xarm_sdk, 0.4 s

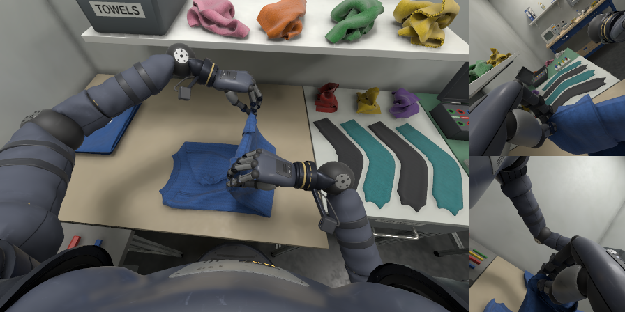R 296 15 211, 3 80 -60, 2 60 80, 0, tips 14 37 124, 21 53 126, 2 52 126, -12 47 122, -28 49 109. L 519 -24 228, -1 -44 -90, 4 90 -44, 1, tips 15 -39 124, 23 -55 127, 6 -55 126, -12 -47 121, -28 -49 109. Base. Head 3 57. Camera 119 4 600, 54 3 -84, 5 -100 0
right.set_servo_cartesian([295.9, 14.8, 210.7, 126.8, 0.1, 177.7])
right.set_gripper_position(0)
right.move_thumb(14.1, 37.5, 124.3)
right.move_index(21.0, 52.7, 126.3)
right.move_middle(2.4, 51.6, 125.8)
right.move_ring(-12.4, 47.1, 122.0)
right.move_little(-27.7, 48.9, 109.2)
left.set_servo_cartesian([519.0, -24.1, 228.2, -154.0, 0.3, 177.7])
left.set_gripper_position(11)
left.move_thumb(15.3, -38.8, 124.0)
left.move_index(22.8, -55.2, 126.8)
left.move_middle(5.7, -54.9, 126.5)
left.move_ring(-12.4, -47.2, 121.4)
left.move_little(-27.6, -48.9, 109.3)
base.move(0.0, 0.0, 0.0)
head.move(3.0, 57.3)

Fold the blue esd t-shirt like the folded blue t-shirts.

right.set_servo_cartesian([299.7, 58.7, 175.5, 139.8, 0.2, 177.5])
right.move_thumb(19.6, 72.8, 106.4)
right.move_index(19.3, 31.2, 116.2)
right.move_middle(5.2, 40.4, 120.3)
right.move_ring(-12.4, 47.2, 121.9)
right.move_little(-27.5, 49.7, 109.1)
left.set_servo_cartesian([522.9, 21.2, 195.8, -153.5, -0.2, 177.6])
left.set_gripper_position(0)
left.move_thumb(19.8, -72.0, 106.3)
left.move_index(18.6, -31.3, 115.7)
left.move_middle(4.9, -42.7, 120.1)
left.move_ring(-12.9, -47.5, 121.7)
left.move_little(-27.4, -49.2, 109.3)
